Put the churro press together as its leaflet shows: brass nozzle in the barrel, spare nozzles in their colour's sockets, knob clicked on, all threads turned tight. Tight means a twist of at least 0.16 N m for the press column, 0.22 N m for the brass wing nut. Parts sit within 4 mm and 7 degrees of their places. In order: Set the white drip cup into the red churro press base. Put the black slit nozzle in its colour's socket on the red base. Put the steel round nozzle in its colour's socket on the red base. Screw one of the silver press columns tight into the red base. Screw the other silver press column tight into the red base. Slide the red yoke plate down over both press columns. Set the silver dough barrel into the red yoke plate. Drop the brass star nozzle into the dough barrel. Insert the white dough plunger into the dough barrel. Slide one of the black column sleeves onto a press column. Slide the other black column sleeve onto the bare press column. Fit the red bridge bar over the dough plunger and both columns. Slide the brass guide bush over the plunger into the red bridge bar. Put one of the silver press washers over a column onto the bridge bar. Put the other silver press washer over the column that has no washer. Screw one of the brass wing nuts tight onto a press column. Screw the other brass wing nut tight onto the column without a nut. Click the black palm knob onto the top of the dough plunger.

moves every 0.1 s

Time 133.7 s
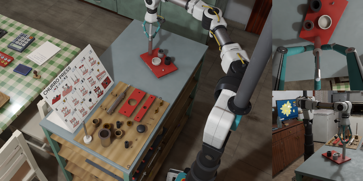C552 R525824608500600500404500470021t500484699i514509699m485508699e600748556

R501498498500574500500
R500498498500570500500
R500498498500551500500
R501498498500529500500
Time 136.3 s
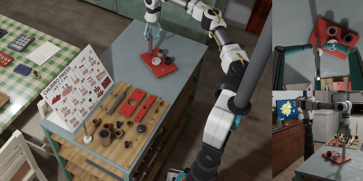C552 R525824608500600500549500413032t500477700i519511699m480511699e599749556

R501499498500426500500
R501499498500426500500e498498499
R501498498500427500500
R501497498500427500500
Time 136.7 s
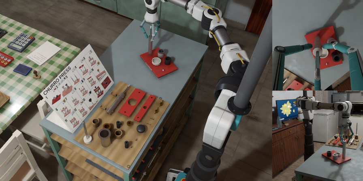C552 R526824608500600500597500476032t500477700i519511699m480511699e599748556

R501498498500427501500
R500498498500427501500
R500499498500427501500
R500498498500427500500
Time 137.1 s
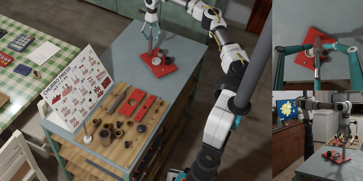C552 R525824608500600500584500554032t500477700i519511699m480511699e600748556

R501498498501427500500
R501498498501427500500
R501499498500427500500
R501499498500426500500
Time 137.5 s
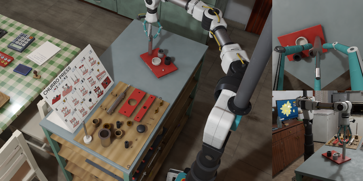C552 R526824608500600500518500598032t500477700i519511699m480511699e600749556

R500499498500426500500
R500498498500430500500t500503500i498499500m502499500
R501498498500449500500t500505500i496498500m504498500
R501498498500470500500t500505500i496498500m504498500
